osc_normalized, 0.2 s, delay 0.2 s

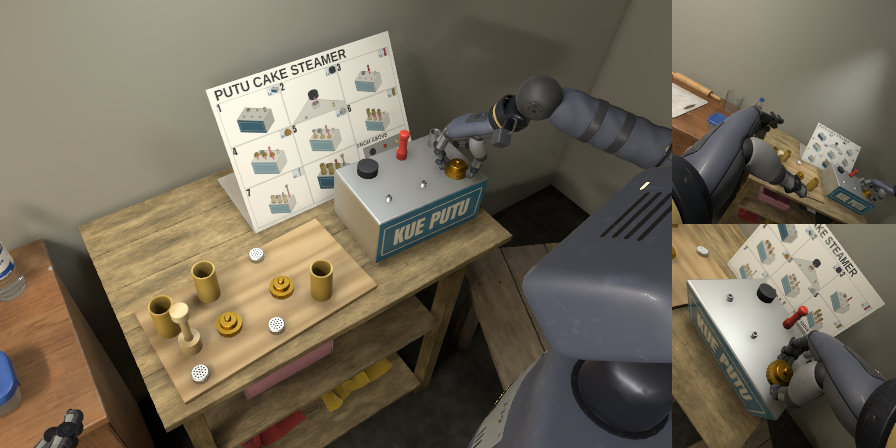R 405 -476 136, -1 0 -100, 100 5 -1, 38, tips 15 20 124, 24 72 125, 6 73 125, -10 40 59, -21 40 53. L 349 292 401, 22 -92 -32, -97 -18 -15, 96, tips 15 12 123, 21 -106 124, 4 -106 125, -13 -107 122, -28 -104 102. Camera 133 315 859, 38 -54 -75, -80 -59 2

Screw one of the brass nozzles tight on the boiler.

[-0.001, 0.000, 0.000, -0.001, -0.003, -0.608, 0.53, 0.000, 0.000, 0.000, 0.000, 0.000, 0.000, 0.000, 0.000, 0.000, 0.000, 0.000, 0.000, 0.000, 0.000, 0.000, 0.000, 0.000, 0.000, 0.000, 0.000, 0.000, -1.00, 0.000, 0.000, 0.000, 0.000, 0.000, 0.000, 0.000, 0.000, 0.000, 0.000, 0.000, 0.000, 0.000, 0.000, 0.000]
